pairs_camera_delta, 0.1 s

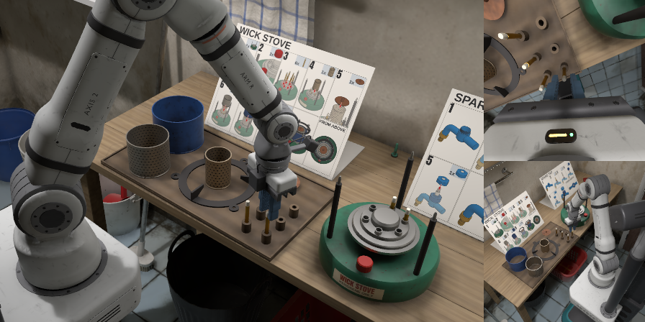R 57 103 1176, -3 80 60, 53 52 -67, 23. Base. Camera 884, 4 -80 -60

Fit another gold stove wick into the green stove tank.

position x=+0 y=+8 z=+6 | base forward=+0 left=+0 turn_left=+0.0
